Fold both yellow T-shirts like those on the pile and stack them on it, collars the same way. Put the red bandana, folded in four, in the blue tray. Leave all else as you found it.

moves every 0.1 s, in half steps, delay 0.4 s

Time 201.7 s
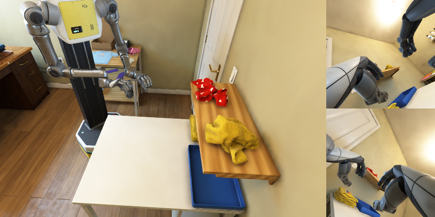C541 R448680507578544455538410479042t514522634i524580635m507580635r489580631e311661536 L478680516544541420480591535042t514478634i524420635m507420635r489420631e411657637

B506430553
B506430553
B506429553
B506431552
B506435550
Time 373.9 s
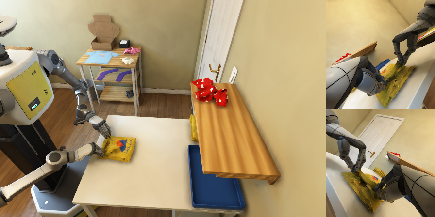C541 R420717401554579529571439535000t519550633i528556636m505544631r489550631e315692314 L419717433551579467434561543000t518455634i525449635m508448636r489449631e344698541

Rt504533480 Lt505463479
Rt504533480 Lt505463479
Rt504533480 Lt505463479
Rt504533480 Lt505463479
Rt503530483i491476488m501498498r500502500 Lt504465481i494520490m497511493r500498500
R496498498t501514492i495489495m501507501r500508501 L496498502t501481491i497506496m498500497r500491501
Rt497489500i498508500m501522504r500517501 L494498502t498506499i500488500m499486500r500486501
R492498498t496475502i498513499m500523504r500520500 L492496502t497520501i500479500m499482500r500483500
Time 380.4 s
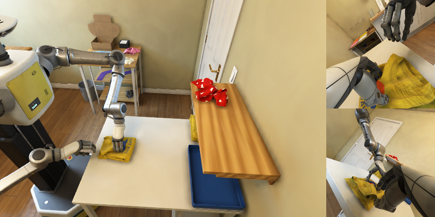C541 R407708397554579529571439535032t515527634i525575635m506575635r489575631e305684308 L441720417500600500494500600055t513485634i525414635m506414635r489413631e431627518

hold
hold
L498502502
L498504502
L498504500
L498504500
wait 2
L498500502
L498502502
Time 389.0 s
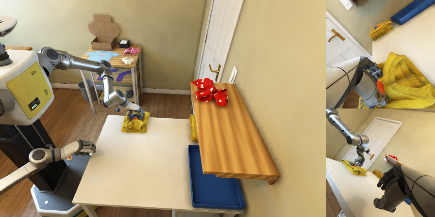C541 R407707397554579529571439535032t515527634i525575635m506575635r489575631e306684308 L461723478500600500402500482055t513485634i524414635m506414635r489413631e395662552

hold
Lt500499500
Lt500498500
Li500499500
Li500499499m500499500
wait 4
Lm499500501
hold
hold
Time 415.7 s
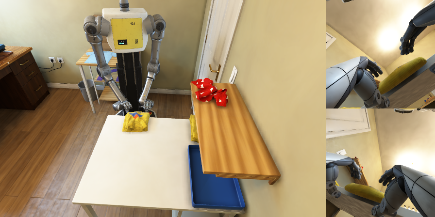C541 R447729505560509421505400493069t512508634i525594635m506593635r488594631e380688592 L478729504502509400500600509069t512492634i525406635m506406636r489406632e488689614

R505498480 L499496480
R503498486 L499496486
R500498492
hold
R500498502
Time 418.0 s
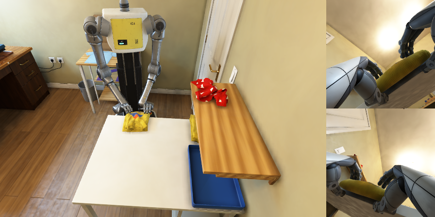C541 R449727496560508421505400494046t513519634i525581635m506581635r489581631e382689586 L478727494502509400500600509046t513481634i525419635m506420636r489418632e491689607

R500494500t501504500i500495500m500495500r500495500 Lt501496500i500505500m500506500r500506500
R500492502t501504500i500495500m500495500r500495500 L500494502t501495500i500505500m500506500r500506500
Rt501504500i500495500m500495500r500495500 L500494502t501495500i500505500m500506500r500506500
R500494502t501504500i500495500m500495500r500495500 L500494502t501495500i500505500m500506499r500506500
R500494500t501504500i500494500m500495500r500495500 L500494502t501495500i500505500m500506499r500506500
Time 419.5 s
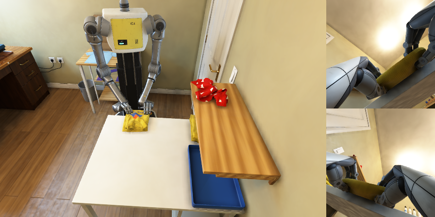C541 R449723496560508421505400494008t516534635i525558636m506558636r489558632e381689589 L478724494502509400500600509006t516465635i526442637m507444637r489446631e491689610

Rt506542481i493478490m499488493 L500498502t506455477
Rt506544479i494475488m499487493 Lt506455477i491521489
Rt506543478 Lt506455477i493523488m501516491
Rt506544478m499486492 Lt506455478
Rt506544478i493476488 Lt506456478
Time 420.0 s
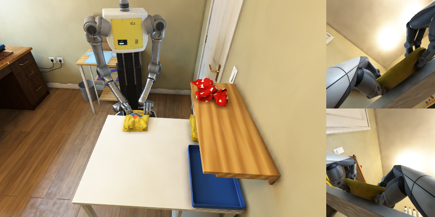C541 R449723496560508421505400494004t516536635i524556636m507556636r489552632e381689589 L479723494502509400500600509002t516464635i527447635m505444637r489448632e491689610

Rt506545478m496485492 Lt506456478
R500498502t506545478 Lt506456478m499517491
R500492500t506545477 L500492500t506456478
R500486500t506545478 L500486498t506456478
R498480498t506545478 L500478498t506456478
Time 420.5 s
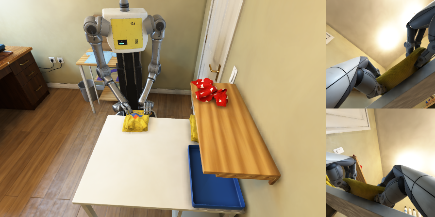C541 R449723496560508421505400494003t516536635i525553635m509556636r489553633e381689589 L479723494502509400500600509002t516463635i525446636m506444637r489448632e491689610

R498476498t506545478 L500476498t506456478
R498472496t506545478 L498472498t506456478
R500470496t506545478 L498470496t506456478
R500472496t506545478 L500470496t506456478
R500476496t506545478 L500474498t506456478
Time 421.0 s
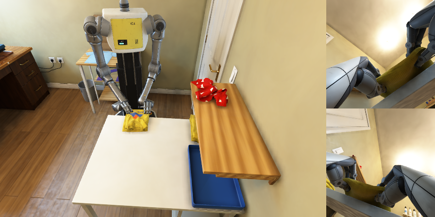C541 R449720495560508421505400494002t516536635i526554636m502555636r488551632e380689590 L479720493502509400500600509002t516463635i525446636m505444637r489448632e491689612

R500478498500500498500t506545478 L500480498t506456478
R500484500t506545478 L500484498t506456478
R498490500t506545478 Lt506456478
Rt506545478 Lt506456478
Rt506545478 Lt506456478
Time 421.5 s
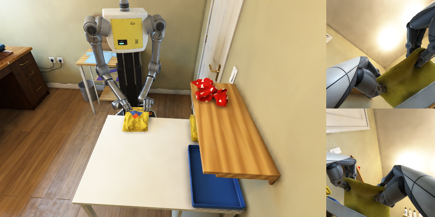C541 R449714494560508421505400493002t516536635i526554636m502555636r488552632e378688593 L478714492502509400500600509002t516463635i525446636m505444637r489448632e490689616

Rt506545478 Lt506456478
Rt506545478 Lt506456478
Rt506545478 Lt506456478
Rt506545477 Lt506456478
Rt506545477 Lt506456478
Rt506545477 Lt506456478
Rt506545478 Lt506456478
Rt506545478 Lt506456478
Rt506545478 Lt506456478
Rt506545477 Lt506456478
Rt506545477 Lt506456478
Rt506545477 Lt506456478
Rt506545478 Lt506456478
Rt506545478 Lt506456478
Rt506545477 Lt506456478
Rt506545477 Lt506456478
Rt506545477 Lt506456478
Rt506545477 Lt506456478
Rt506545477 Lt506456478
Rt506545477 Lt506456478
Rt506545477 Lt506456478
Rt506545477 Lt506456478
Rt506545477 Lt506456478
Rt506545477 Lt506456478
R500496502t506545477 L500496500t506456478
R500490498t506545477 L500490498t506456478
R500484494t506545477 L498482494t506456478
R500476490t506545477 L498476490t506456478
R499470488t506545477 L499470488t506456478
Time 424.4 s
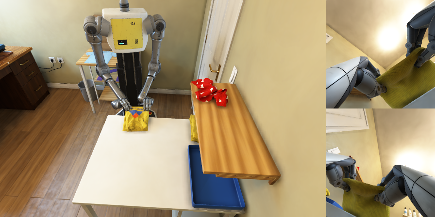C541 R449712493560508421505400493002t516537635i526554636m502555636r488551632e378688594 L478712492502509400500600509002t516463635i525446636m505444637r489448632e490689616

R499466486500500502500t506545477 L499466486t506456478
R499462482t506545477 L499462484t506456478
R499460480t506545477 L499460480t506456478
R499458478t506545477 L499456478t506456478
R499454476t506545477 L499454476t506456478
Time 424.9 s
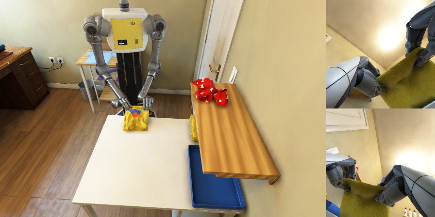C541 R449708491560508421505400493002t516537635i526554636m502555636r488551632e377688594 L478708489502509400500600509002t516463635i525446636m505444637r489448632e490689617

R499452474t506545477 L499454474t506456478e498500490
R499452474t506545477 L499454472t506456478e507502486
R499454472t506545477 L497452472t506456478e511502484
R499454470t506545478 L497452472t506456478e507500482
R497454470t506545478 L499454470t506456478e507500478
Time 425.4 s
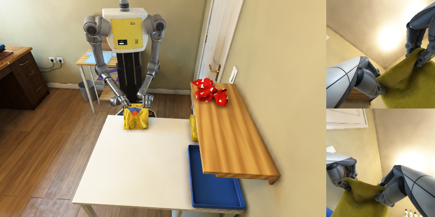C541 R449699486560509421506400493002t516537635i526554636m502555636r488551632e376688594 L478699484502509400500600509002t516463635i525446636m505444637r489448632e488689616

R497456470t506545477 L499456468t506456478e507502476
R497456470t506545477 L499458470t506456478e503502476
R499458470t506545477 L499458472t506456478e505500474
R499460472t506545477 L499460472t506456478e509500472
R499464474t506545477 L497464472t506456478e511500472
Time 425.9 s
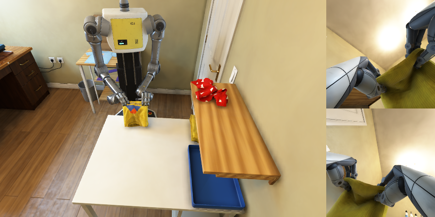C541 R448686477561509421506400493002t516537635i526554636m502555636r488551632e376689590 L478686475502509400500600509002t516463635i525446636m505444637r489448632e489689611

R499468474t506545477 L499466474t506456478e509500474
R499472476t506545477 L499472478t506456478e505498476
R499476482t506545477 L499476482t506456478e507498478
R499480486t506545477 L499478486t506456478e507498482
R498484490500502500500t506545477 L500484490t506456478e507500486
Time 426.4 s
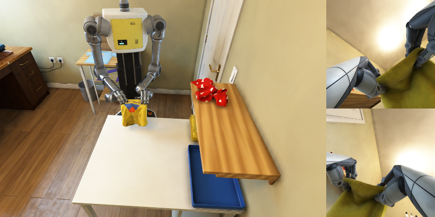C541 R448676469560509421506400493002t516537635i526554636m502555636r488551632e376689585 L477676467502508400500600508002t516463635i525446636m505444637r489448632e491690605

Rt506545477 L500492496t506456478e504500492
R500496500t506545477 L500496500t506456478e502500496
Rt506545477 Lt506456478e500500498
Rt506545477 Lt506456478
Rt506545477 Lt506456478
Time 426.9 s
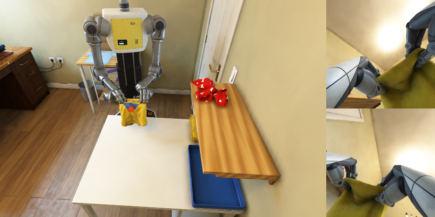C541 R448670464560509421505400493002t516537635i526554636m502555636r488551632e377689580 L477670462502508400500600508002t516463635i525446636m505444637r489448632e493689600

Rt506545477 Lt506456478
Rt506545477 L502498504t506456478
Rt506545477 Lt506456478
Rt506545477 Lt506456478
Rt506545477 Lt506456478
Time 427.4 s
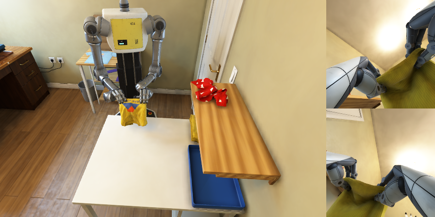C541 R448670463560509420505400493002t516537635i526554636m502555636r488551632e377690580 L477670461502509400500600509002t516463635i525446636m505444637r489448632e493689599

Rt506545477 Lt506456478
Rt506545477 Lt506456478
Rt506545477 Lt506456478
Rt506545477 Lt506456478
Rt506545477 Lt506456478
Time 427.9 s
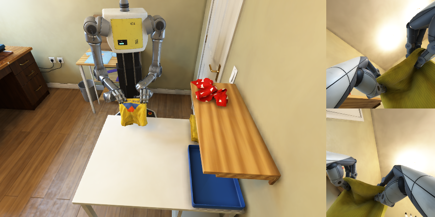C541 R448670463560509420505400493002t516537635i526554636m502555636r488551632e377690580 L477670462502509400500600509002t516463635i525446636m505444637r489448632e493689600

Rt506545477 Lt506456478
Rt506545477 Lt506456478
Rt506545477 Lt506456478
Rt506545477 Lt506456478
Rt506545477 Lt506456478
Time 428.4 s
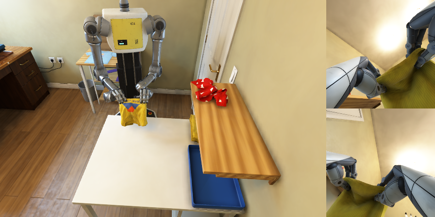C541 R448670463560509420505400493002t516537635i526554636m502555636r488551632e377690580 L477670462502509400500600509002t516463635i525446636m505444637r489448632e493689600

Rt506545477 Lt506456478
Rt506545477 Lt506456478
Rt506545477 Lt506456478
Rt506545477 Lt506456478
Rt506545477 Lt506456478 B501501501
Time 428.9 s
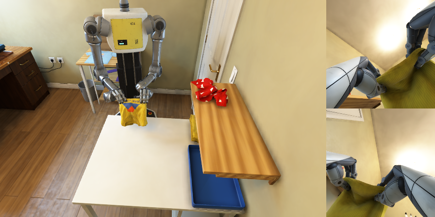C541 R448670463560509420505400493002t516537635i526554636m502555636r488551632e377690580 L477670462502509400500600509002t516463635i525446636m505444637r489448632e493689600

Rt506545477 Lt506456478 B506508505
Rt506545477 Lt506456478 B514518511
Rt506545477 Lt506456478 B523529517
Rt506545477 Lt506456478 B530539522
Rt506545477 Lt506456478 B535546526
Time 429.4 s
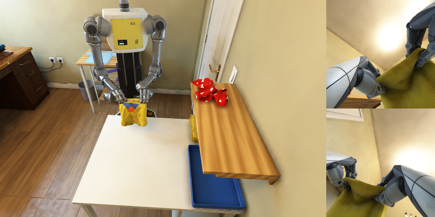C541 R448670463560509421505400493002t516537635i526554636m502555636r488551632e377690580 L477670462502508400500600508002t516463635i525446636m505444637r489448632e493689600

Rt506545477 Lt506456478 B537550529
Rt506545477 Lt506456478 B538551530
Rt506545477 Lt506456478 B537550530
Rt506545477 Lt506456478 B535547527
Rt506545477 Lt506456478 B531540524
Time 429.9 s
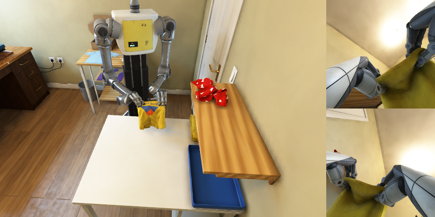C541 R476670457565509425506400493002t516537635i526554636m502555636r488551632e398690569 L506670457509509401499600509002t516463635i525446636m505444637r489448632e513689596

Rt506545477 Lt506456478 B524532519
Rt506545477 Lt506456478 B516521513
Rt506545478 Lt506456478 B508510506
Rt506545478 Lt506456478
Rt506545477 L492498500500498500500t506456478
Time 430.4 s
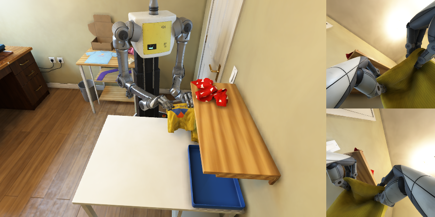C541 R524670451573509432507400494002t516537635i526554636m502555636r488551632e431690555 L553670454519509402498600508002t516463635i525446636m505444637r489448632e543689593

Rt506545477 L498498500t506456478
Rt506545477 Lt506456478
Rt506545477 Lt506456478
Rt506545477 Lt506456478
Rt506545477 Lt506456478
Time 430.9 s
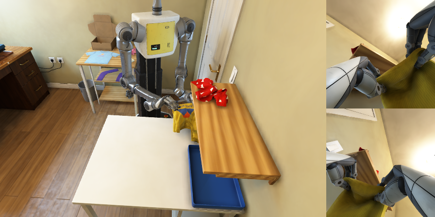C541 R530670451574509433506400494002t516537635i526554636m502555636r488551632e439690552 L559669455521508403498600508002t516463635i525446636m505444637r489448632e549689593

Rt506545477 Lt506456478
Rt506545477 Lt506456478
Rt506545477 Lt506456478
Rt506545477 Lt506456478
Rt506545477 Lt506456478
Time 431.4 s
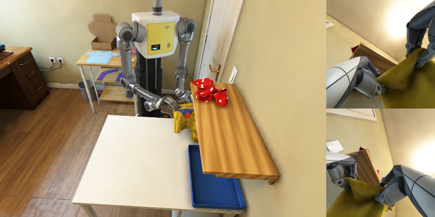C541 R531670450574509433507400494002t516537635i526554636m502555636r488551632e439690552 L560670455522509403498600508002t516463635i525446636m505444637r489448632e549689593

Rt506545477 Lt506456478
Rt506545477 Lt506456478
Rt506545477 Lt506456478
Rt506545477 Lt506456478
Rt506545477 Lt506456478
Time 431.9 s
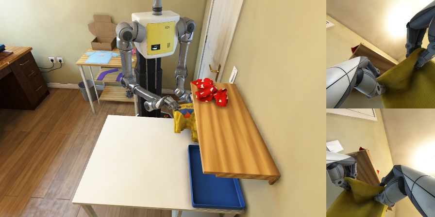C541 R531670450574509433507400494002t516537635i526554636m502555636r488551632e439690552 L560670455522509403498600508002t516463635i525446636m505444637r489448632e549689593

Rt506545477 Lt506456478
Rt506545477 Lt506456478
Rt506545477 Lt506456478
Rt506545477 Lt506456478
Rt506545477 Lt506456478
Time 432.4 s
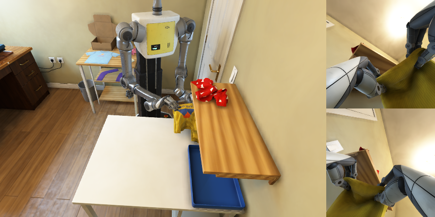C541 R531670450574509433507400494002t516537635i526554636m502555636r488551632e439690552 L560670455522509403498600508002t516463635i525446636m505444637r489448632e549689593

Rt506545477 Lt506456478
Rt506545477 Lt506456478
R502498502t506545477 L502498502t506456478
R508498500t506545477 L508498500t506456478
R514496499t506545477 L514498497t506456478
R520496499500502500500t506545477 L520498495t506456478
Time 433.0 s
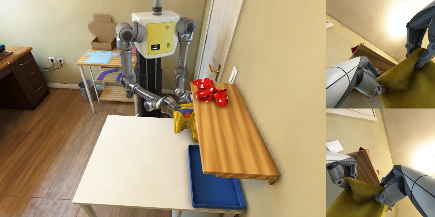C541 R531670450574509433507400494002t516537635i526554636m502555636r488551632e439690552 L560670455522509403498600508002t516463635i525446636m505444637r489448632e549689593

R524496499t506545477 L524496495t506456478
R528496497t506545477 L528496493t506456478
R532496497500502502500t506545477 L532498491t506456478
R534496496t506545477 L534498492t506456478
R534496496502502500500t506545477 L536496492t506456478
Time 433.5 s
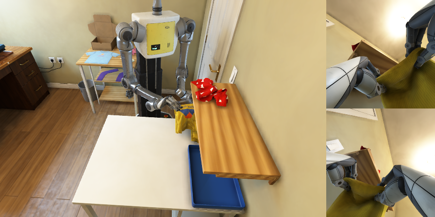C541 R533670450573509433507400494002t516537635i526554636m502555636r488551632e442690552 L562670454521509403498600508002t516463635i525446636m505444637r489448632e551689592

R536496496502502500500t506545478e531498489 L539496490t506456478
R538498496500504502500t506545478e525498485 L539498490t506456478
R540496496t506545478e523498481 L539498488t506456478
R538498496502502500500t506545477e525498483 L539498488t506456478
R538498496502502500500t506545477e527496485 L539496490t506456478
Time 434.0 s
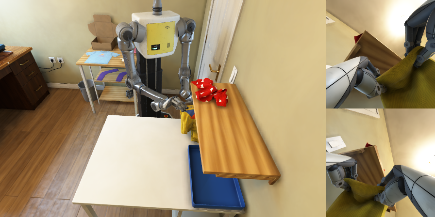C541 R543669448572510431507400493002t516537635i526554636m502555636r488551632e450690550 L572669451521508403498600508002t516463635i525446636m505444637r489448632e556689589

R538498496502504502500t506545477e527496485 L539496490500502500500t506456478
R536496496500504502500t506545477e527496485 L537498490t506456478
R534496498500504502500t506545477e525496487 L535498490t506456478
R530498497t506545477e523494487 L532498491t506456478
R528498497502502500500t506545477e521494487 L528496491t506456478
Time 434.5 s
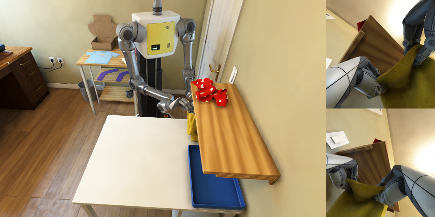C541 R553669446570511430507401492002t516537635i526554636m502555636r488551632e456689546 L582669447521509403498600508002t516463635i525446636m505444637r489448632e564688585

R524498497502504500500t506545477e521496489 L524498493t506456478
R520498499t506545477e518496491 L520498493500502500500t506456478
R516498499t506545477e514496491 L516498495t506456478
R510498500t506545477e508498490 L512498497t506456478
R504498500t506545477e504500494 Lt506456478
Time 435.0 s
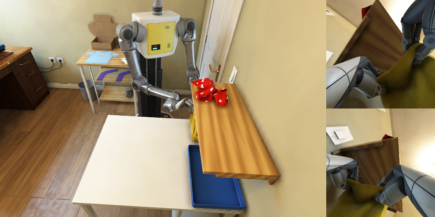C541 R562669445568512428508401491002t516537635i526554636m502555636r488551632e462688543 L591669444520508402498600508002t516463635i525446636m505444637r489448632e572685582

Rt506545477e502500496 Lt506456478
Rt506545477 Lt506456478
Rt506545477 Lt506456478
Rt506545477 Lt506456478
Rt506545477 Lt506456478
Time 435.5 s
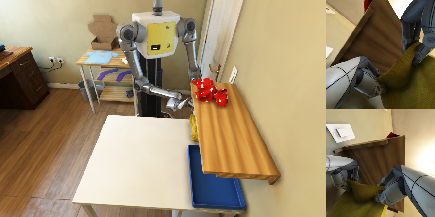C541 R565669444567512427508401491002t516537635i526554636m502555636r488551632e465687542 L595669443519509402498600508002t516463635i525446636m505444637r489448632e576684581

R496498502t506545477 L496498502t506456478
Rt506545477 Lt506456478
Rt506545477 Lt506456478
Rt506545477 Lt506456478
Rt506545477 Lt506456478
Rt506545477 Lt506456478
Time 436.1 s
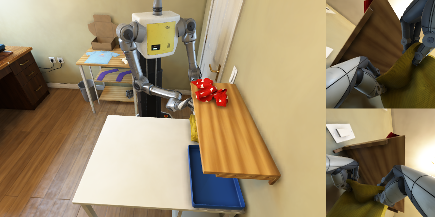C541 R565669444567512427508401491002t516537635i526554636m502555636r488551632e465687542 L595669443519509402498600508002t516463635i525446636m505444637r489448632e576684581

Rt506545477 Lt506456478
Rt506545477 Lt506456478
Rt506545477 Lt506456478
Rt506545477 Lt506456478
R492496504t506545477 L494496502t506456478
R488496503t506545477e486502493 L488496501t506456478
R482498503498502500500t506545477e478502491 L482496503t506456478
R478498503498502498500t506545477e476502489 L478498503t506456478
R478496503498500498500t506545477e476504491 L478496503498500498500t506456478
R478496503498500498500t506545477e476504489 L478494503t506456478
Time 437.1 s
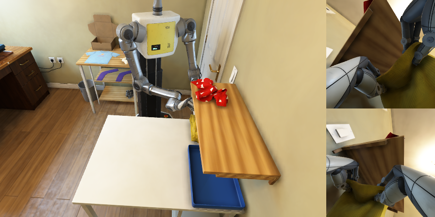C541 R565669444567512427508401491002t516537635i526554636m502555636r488551632e465687542 L594669443519509402498600508002t516463635i525446636m505444637r489448632e576684581

R482494501496500498500t506545477e479502485 L482494499t506456478
R486490497496500496500t506545477e483500481 L486492497496500500500t506456478
R490486494494500496500t506545477 L490484494494500498500t506456478
R492480490494500494500t506545477 L492478490492500498500t506456478
R493480488494500494500t506545477 L493478488492500498500t506456478
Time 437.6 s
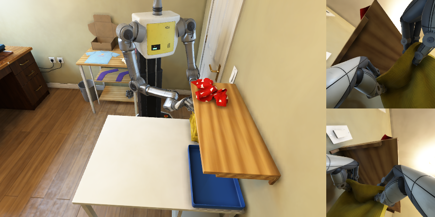C541 R560668445567510426507401493002t516537635i526554636m502555636r488551632e459688540 L589668443520508402499600508002t516463635i525446636m505444637r489448632e573685581

R493480486494500494500t506545477 L495482486490500500500t506456478
R497484484494500496500t506545477 L497486484t506456478
R499488482496500498500t506545477 L499490482496500498500t506456478
R501492482496500498500t506545477 L501490482496500498500t506456478
R503494482t506545477 L503492482t506456478
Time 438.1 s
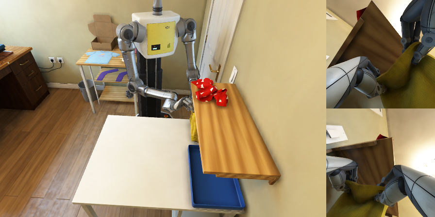C541 R557664442567503426502400497001t516537635i526554636m502555636r488551632e456688536 L587664441520502402500600502002t516463635i525446636m505444637r489448632e572685578

R503496484498500498500t506545477 L505496482498500500500t506456478
R505496484t506545477 L505496484t506456478
R505498486t506545477 L505498488498500500500t506456477
R502498490500500498500t506545477 L502496490t506456477
R500498496t506545477 Lt506456478
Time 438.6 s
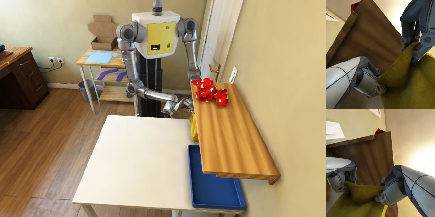C541 R558662437567500426500400501001t516537635i526554636m502555636r488551632e456687529 L587662435520498402501600498002t516463635i525446636m505444638r489448632e574682572

Rt506545477 Lt506456478
Rt506545477 Lt506456478
Rt506545477 Lt506456477
Rt506545477 Lt506456477
Rt506545477 Lt506456477
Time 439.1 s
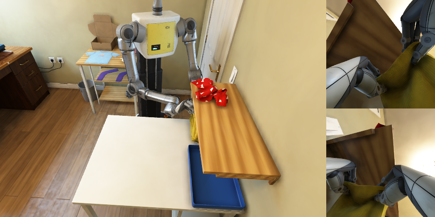C541 R559662434567499426499400501001t516537635i526554636m502555636r488551632e458686526 L588662432520497402501600497002t516463635i525446636m505444638r489448632e575681568

Rt506545477 Lt506456477
Rt506545477 Lt506456477
Rt506545477 Lt506456477
Rt506545477 Lt506456477
Rt506545477 Lt506456477
